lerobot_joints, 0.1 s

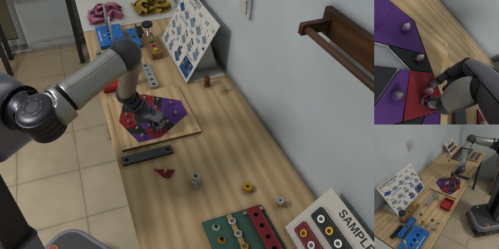R joints 107 14 23 98 75 58 -28, 492 -185 19, 1 -1 -100, 43 -90 1, 9, tips 12 24 105, 13 54 106, 5 37 62, -8 34 55. Torso joints 825. Base. Camera -319 -830 1002, 62 39 -68, 52 -85 -1
{"j1.pos": 107.3, "j2.pos": 14.2, "j3.pos": 23.5, "j4.pos": 97.7, "j5.pos": 74.6, "j6.pos": 58.1, "j7.pos": -27.6, "grip.pos": 11, "thumb_x.pos": 12.4, "thumb_y.pos": 23.8, "thumb_z.pos": 104.9, "index_x.pos": 12.7, "index_y.pos": 54.4, "index_z.pos": 105.5, "middle_x.pos": 5.4, "middle_y.pos": 36.8, "middle_z.pos": 62.0, "ring_x.pos": -8.2, "ring_y.pos": 33.8, "ring_z.pos": 55.3, "t1.pos": 824.6, "forward.pos": 0.0, "left.pos": 0.0, "turn_left.pos": 0.0}

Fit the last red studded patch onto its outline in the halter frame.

{"j1.pos": 108.4, "j2.pos": 14.6, "j3.pos": 23.8, "j4.pos": 98.3, "j5.pos": 75.5, "j6.pos": 58.4, "j7.pos": -28.2, "grip.pos": 11, "thumb_x.pos": 12.6, "thumb_y.pos": 23.2, "thumb_z.pos": 104.9, "index_x.pos": 12.6, "index_y.pos": 54.1, "index_z.pos": 105.5, "middle_x.pos": 5.4, "middle_y.pos": 36.9, "middle_z.pos": 62.4, "ring_x.pos": -8.2, "ring_y.pos": 33.7, "ring_z.pos": 55.4, "t1.pos": 824.6, "forward.pos": 0.1, "left.pos": -0.1, "turn_left.pos": 0.0}
